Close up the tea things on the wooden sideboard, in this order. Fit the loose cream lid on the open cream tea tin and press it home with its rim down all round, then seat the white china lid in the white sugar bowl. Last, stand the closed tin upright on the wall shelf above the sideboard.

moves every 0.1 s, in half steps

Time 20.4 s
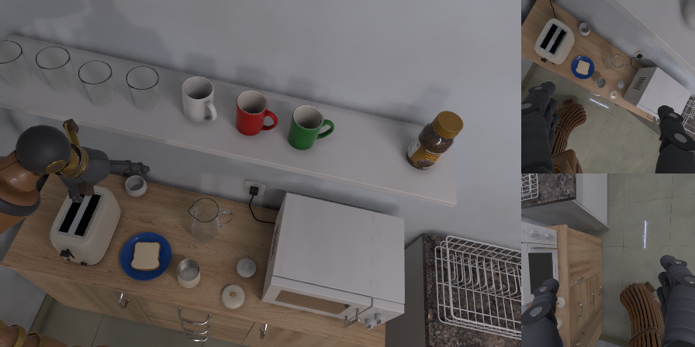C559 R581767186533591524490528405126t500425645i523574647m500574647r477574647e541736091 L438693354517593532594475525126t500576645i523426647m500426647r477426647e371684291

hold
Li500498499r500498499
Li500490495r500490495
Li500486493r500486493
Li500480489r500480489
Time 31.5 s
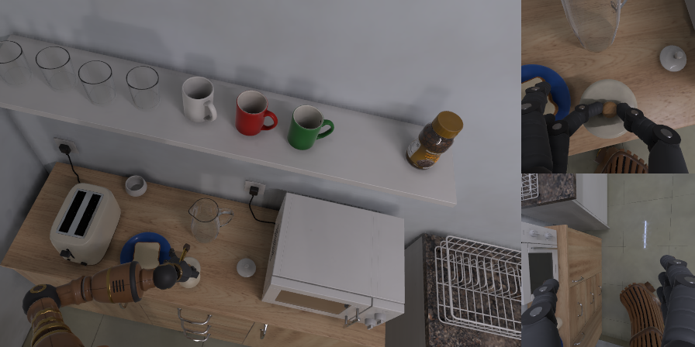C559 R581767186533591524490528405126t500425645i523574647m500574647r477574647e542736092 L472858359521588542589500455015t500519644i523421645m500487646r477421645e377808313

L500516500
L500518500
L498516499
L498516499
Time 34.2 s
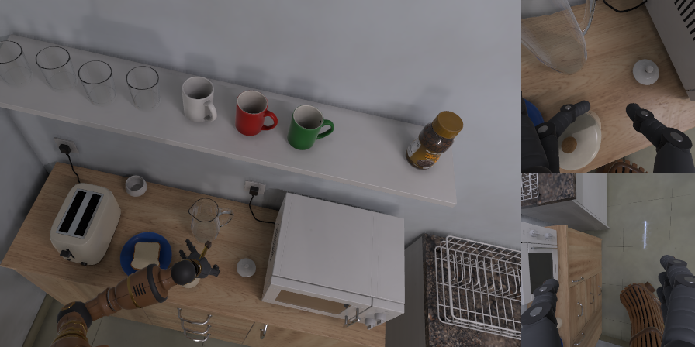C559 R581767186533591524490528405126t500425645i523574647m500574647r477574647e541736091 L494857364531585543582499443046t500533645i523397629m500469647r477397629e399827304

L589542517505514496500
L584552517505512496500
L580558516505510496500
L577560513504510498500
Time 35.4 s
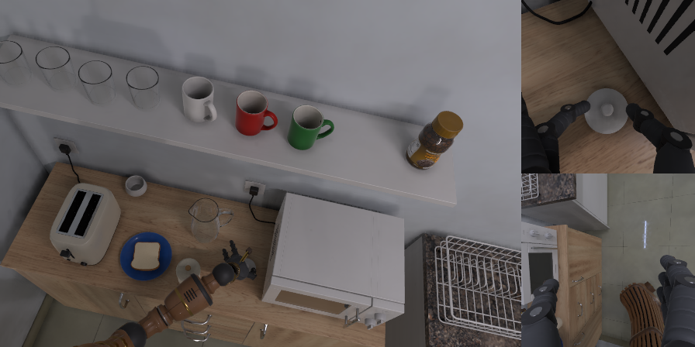C559 R581767186533591524490528405126t500425645i523574647m500574647r477574647e542736092 L528880370541581542572500430046t500533645i523397629m500469647r477397629e436834293

L499514502t500495500m500504500
L497526500m500505500
L497528500t500495500m500505500
L497526500t500494500m500505500
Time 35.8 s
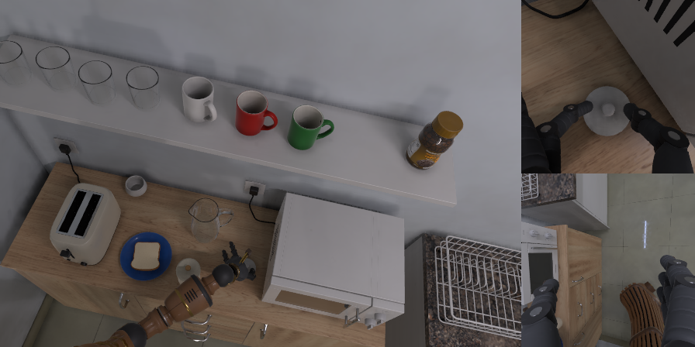C559 R581767186533591524490528405126t500425645i523574647m500574647r477574647e542736091 L528883370541581542572500430039t500529645i523397629m500473647r477397629e437835293

L499516502t500495500m500505500
Lt500495500m500505500
Lt500495500m500505500
Lt500495500m500505500
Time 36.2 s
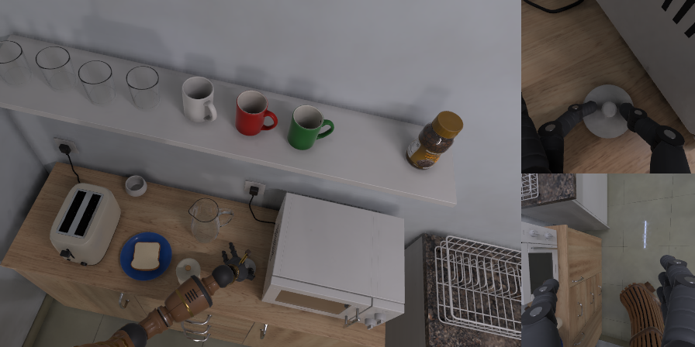C559 R581767186533591524490528405126t500425645i523574647m500574647r477574647e541736091 L528886370541581542572500430027t500523645i523397629m500479647r477397629e437835293

Lt500495500m500505500
Lt500495500m500505500
Lt500495500m500505500
Lt500495500m500505500
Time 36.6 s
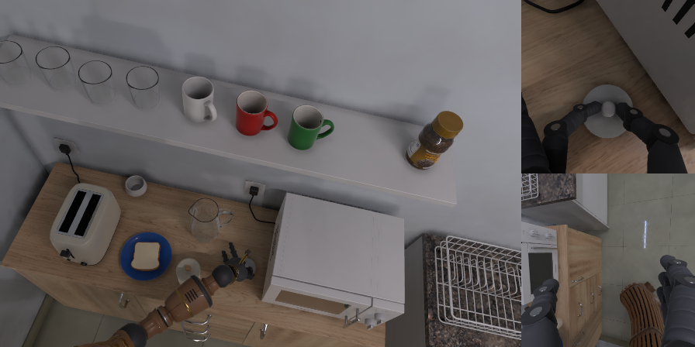C559 R581767186533591524490528405126t500425645i523574647m500574647r477574647e541736091 L528886370541581542572500430016t500518646i523397629m500484647r477397629e437835293

Lt500497499m500504499
Lt500491496i500502502m500513494r500502502
Lt500486493i500506505m500522489r500506505
Lt500484493i500506505m500524488r500506505
L500496500i500507505r500507505
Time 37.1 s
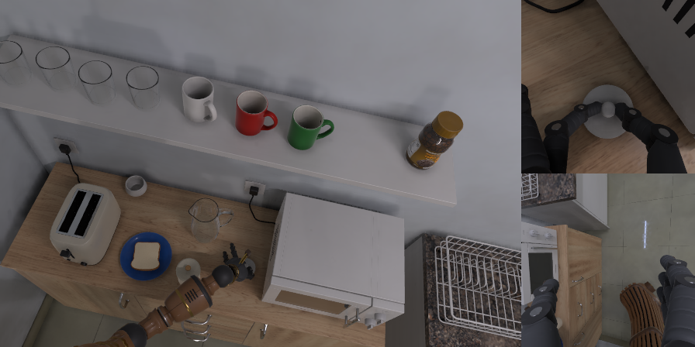C559 R581767186533591524490528405126t500425645i523574647m500574647r477574647e542736092 L528886370541581542572500430013t500517644i523403634m500485646r477403634e437835293

L500486500i500506505m500523489r500506505
L498472499500496500500i500507505r500507505
L484452498500490500500i500507504r500507504
L467438498500486500500i500506504r500506504
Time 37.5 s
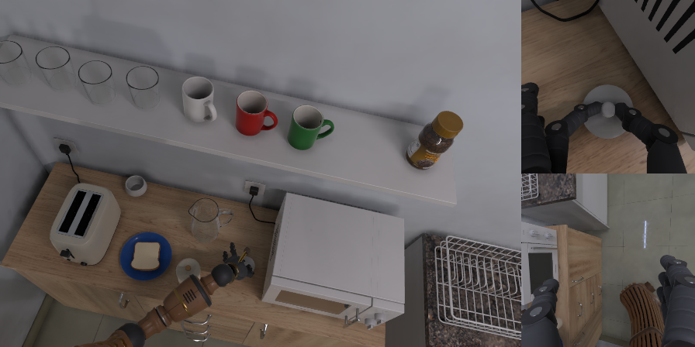C559 R582767186533591524490528405126t500425645i523574647m500574647r477574647e542736092 L526878370539581544575500434013t500517644i523411640m500485646r477411640e435835293

L447432499500478500500i500506504r500506504
L431430500500472500500i500507504r500507504
L423432501500468500500i500504502r500504502
L418436500500466500500
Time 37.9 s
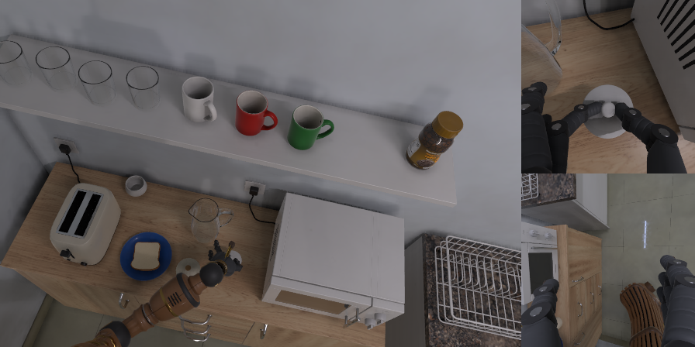C559 R581767186533591524490528405126t500425645i523574647m500574647r477574647e542736092 L512865370530581551586500449013t500517644i523417643m500485646r477417643e425835294

L417440502499466502500i500502501r500502501
L414444502499466502500
L412448506500466500500
L410454512500466500500
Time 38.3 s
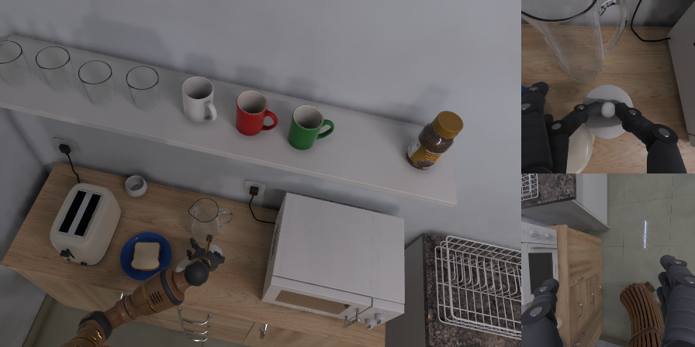C559 R581767186533591524490528405126t500425645i523574647m500574647r477574647e542736092 L491851371515581557597499476013t500517644i523419644m500486646r477419644e411831301

L406464521499466502500
L404476530499466502500
L408492542499470502500
L414510551500474503500
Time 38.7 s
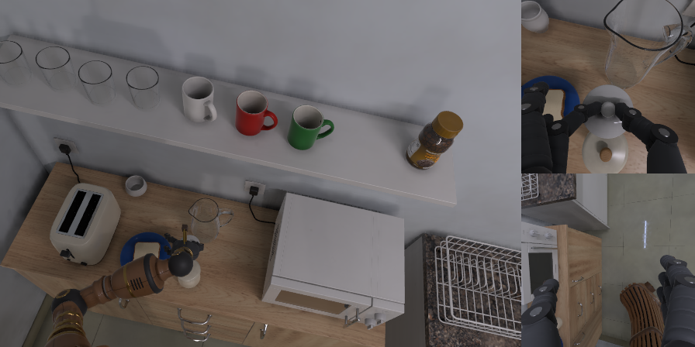C559 R581767186533591524490528405126t500425645i523574647m500574647r477574647e542736092 L470848379500581559600500500013t500517644i523419644m500485646r477419644e393818314

L424528561500478503500
L433540565500486500500
L440544570500494500500
L444544573
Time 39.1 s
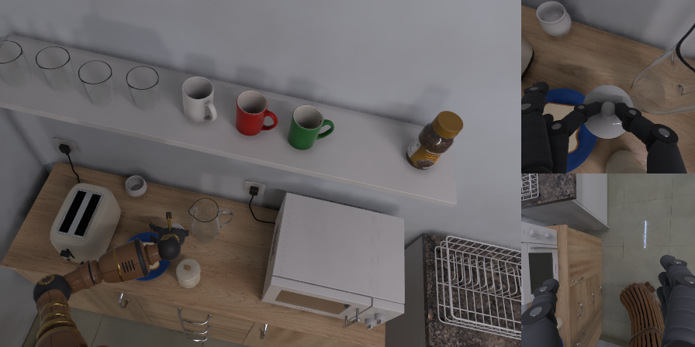C559 R581767186533591524490528405126t500425645i523574647m500574647r477574647e542736092 L457856392495581559600500509013t500517644i523419644m500485646r477419644e383806320

L447540577
L450532582
L454522588
L456512592
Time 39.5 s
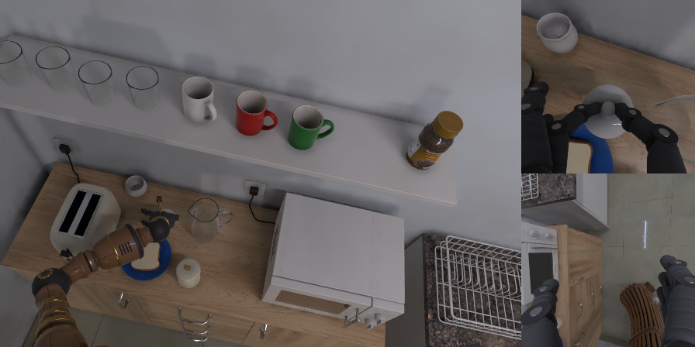C559 R581767186533591524490528405126t500425645i523574647m500574647r477574647e542736091 L444864413494581558600501509013t500517644i523419644m500485646r477419644e382801324

L459500594
L465492593
L472486586
L478484575
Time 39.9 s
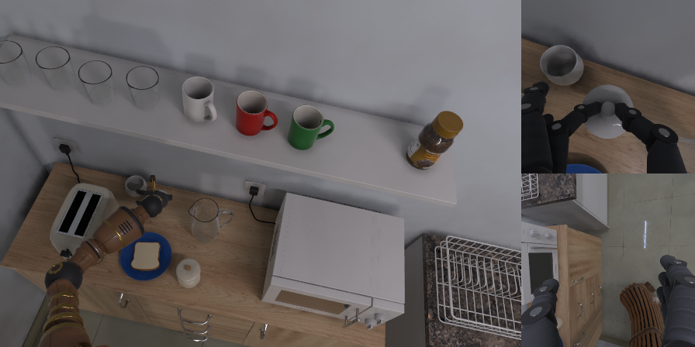C559 R581767186533591524490528405126t500425645i523574647m500574647r477574647e541736091 L437862433495581558600500509013t500517644i523419644m500485646r477419644e390801329

L485488555
L491492533501502498500
L495494514
hold
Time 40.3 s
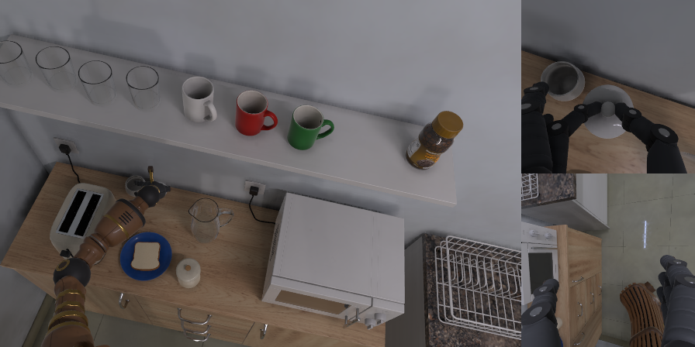C559 R581767186533591524490528405126t500425645i523574647m500574647r477574647e542736092 L435861439496581558600500508013t500517644i523419644m500485646r477419644e395800331

hold
hold
L491500506
L477502511
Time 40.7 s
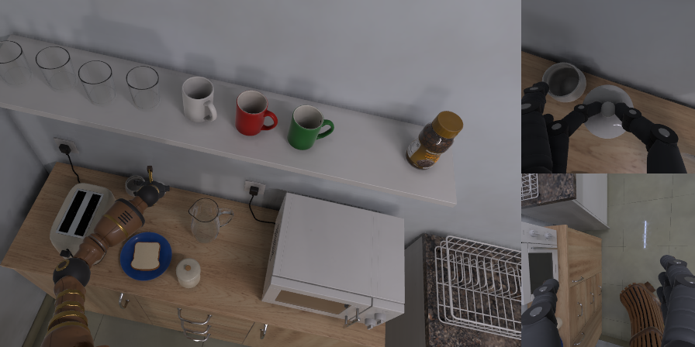C559 R581767186533591524490528405126t500425645i523574647m500574647r477574647e542736092 L433861440496581559600500508013t500517644i523419644m500485646r477419644e395800332

L459502520
L440504528
L425506535
L419508537
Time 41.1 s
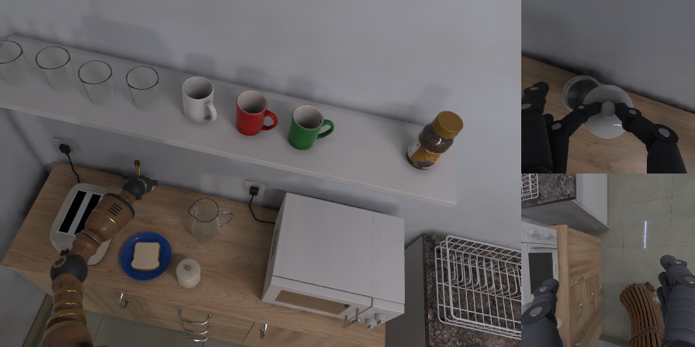C559 R581767186533591524490528405126t500425645i523574647m500574647r477574647e542736092 L419862447496581558600500508013t500517644i523419644m500485646r477419644e394797333

L425514535
L441520531
L465524517
L489526505
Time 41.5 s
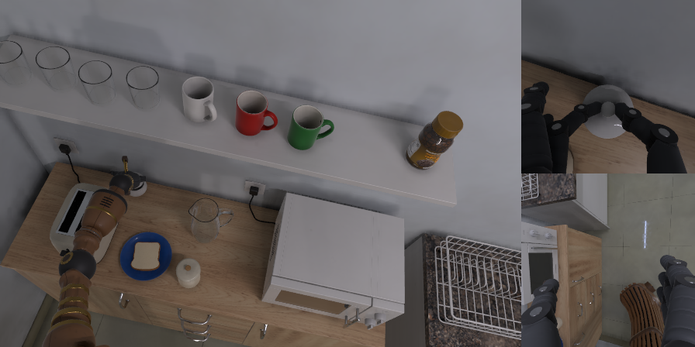C559 R581767186533591524490528405126t500425645i523574647m500574647r477574647e542736091 L409866452496581558600499508013t500517644i523419644m500485646r477419644e399795336

L500522500
L501516498
L501514498
L498512499
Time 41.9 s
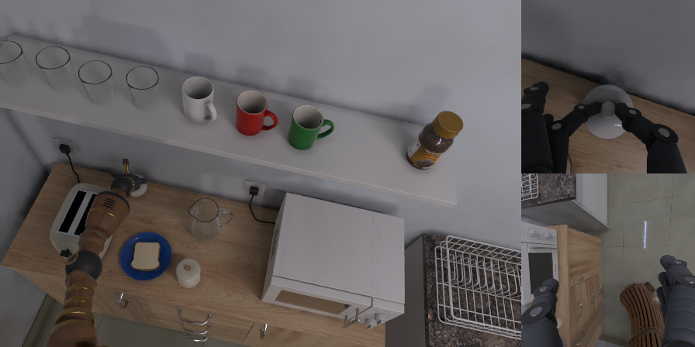C559 R581767186533591524490528405126t500425645i523574647m500574647r477574647e541736092 L409871452496581558600500508013t500517644i523419644m500485646r477419644e403797337

L500510500
L500508500
hold
hold
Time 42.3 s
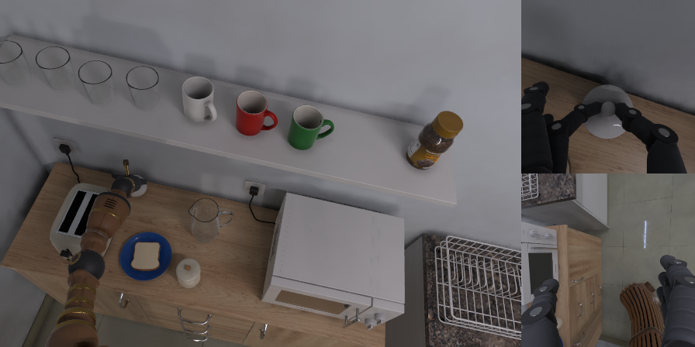C559 R581767186533591524490528405126t500425645i523574647m500574647r477574647e542736092 L408872452496581559600500508013t500517645i523419644m500486646r477419644e405797337

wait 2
L500502500t500488496i500501500m500513495r500501500
Lt500502502i500503501m500502501r500503501
Lt500531507i500504502m500480506r500504502
Lt500551503i500505502m500451503r500505502
Lt500550500m500447500
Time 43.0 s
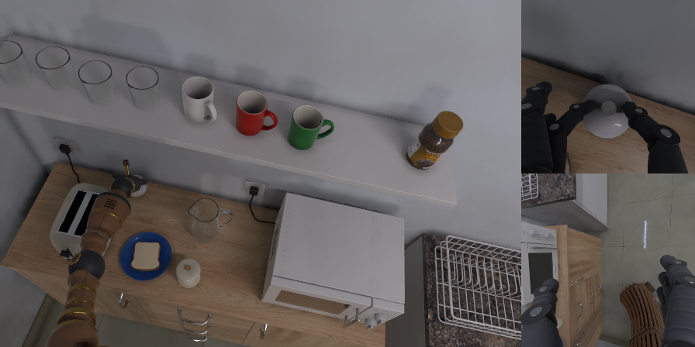C559 R581767185533591524490528405126t500425645i523574647m500574647r477574647e542736092 L408872452496581559600500508035t500529650i523422645m500476650r477422645e405797337

Lt500537494i500503501r500503501
Lt500520494m500480495
Lt500511496
hold
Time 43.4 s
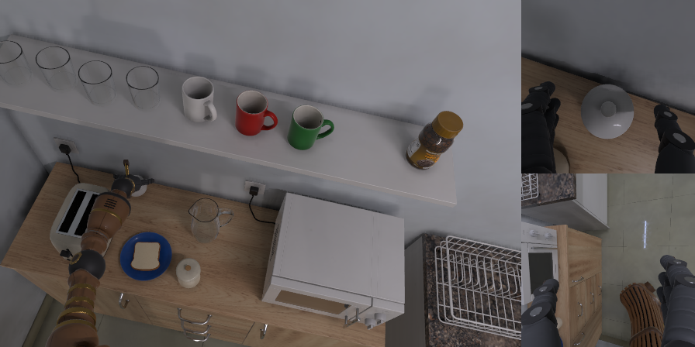C559 R581767186533591524490528405126t500425645i523574647m500574647r477574647e542736092 L409873452496581558600500508125t500571647i523425647m500429648r477425647e405797337

L499494502t500498499i500509500m500506499r500509500
L496486502502500501500t500493500i500506501m500505500r500506501
L501476498t500496501i500501500m500501500r500501500
L509466491503502500500t500500499i500501499m500501499r500501499
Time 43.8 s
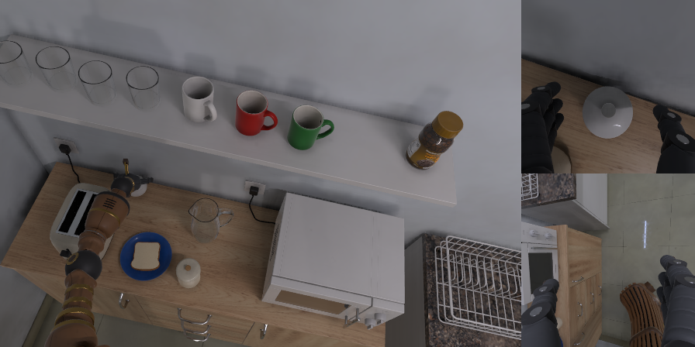C559 R581767186533591524490528405126t500425645i523574647m500574647r477574647e542736092 L409870452495581559600500508120t500569646i523431647m500432647r477431647e402797336

L524464480503508500500t500498499i500503499m500503499r500503499
L543472464503514500500
L554482453504522498500t500497500i500503500m500503500r500503500
L559492446506530495500
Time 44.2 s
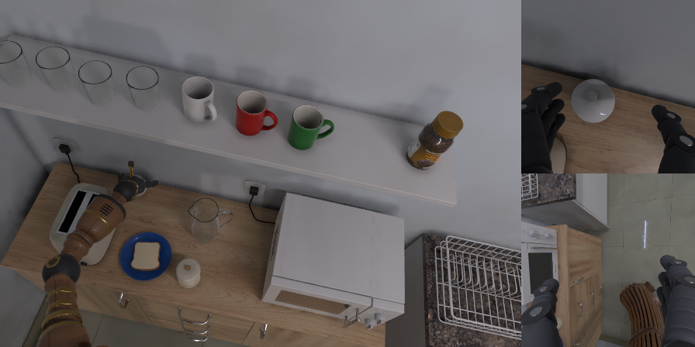C559 R581767186533591524490528405126t500425645i523574647m500574647r477574647e542736092 L417863445502579562600500498115t500568645i523434647m500435647r477434647e387794332

L555498448507534493500t500492502i500506501m500505501r500505501
L544500456507536493500t500499500i500501500m500501500r500501500
L534498460509536491500t500493502i500504501m500504501r500504501
L529498464510534490500t500502499i500498500m500498500r500499500
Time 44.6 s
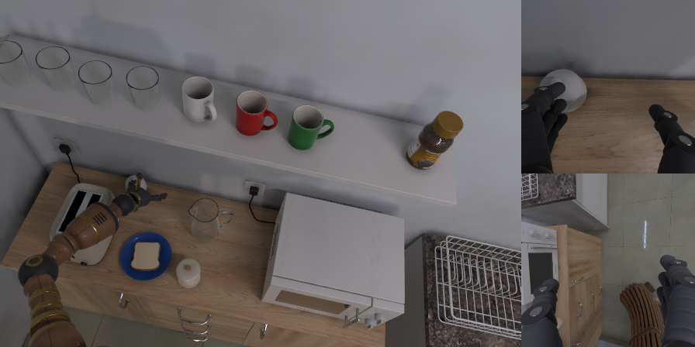C559 R581767186533591524490528405126t500425645i523574647m500574647r477574647e542736092 L428863435522574564596496472109t500564646i523438647m500438647r477437647e376787329

L525500466512532487500
L523500465516530482500i500498499m500498499r500498499
L517498470515522483500
L508498481510512490500
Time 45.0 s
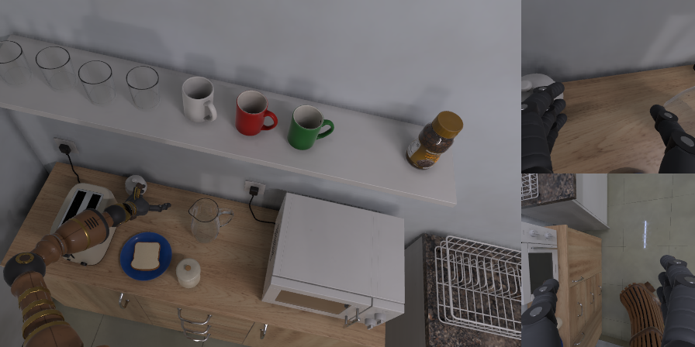C559 R581767186533591524490528405126t500425645i523574647m500574647r477574647e542736092 L433863427543564564587490452111t500566646i523437647m500437647r477437647e370781328

L505496486505506494500
L505498489505506494500
L504498491505504494500
L504500491504504495500
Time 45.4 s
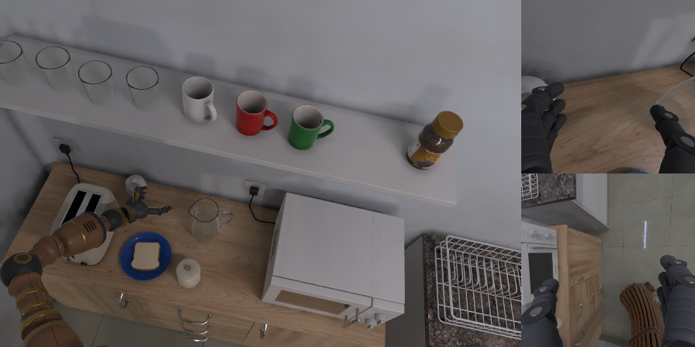C559 R581767186533591524490528405126t500425645i523574647m500574647r477574647e541736091 L435863425548559565584489448111t500566645i523436646m500437646r477436646e369780327

L507500487504506495500
L506500485504506495500
L504496488505504494500
L508494479510504490500
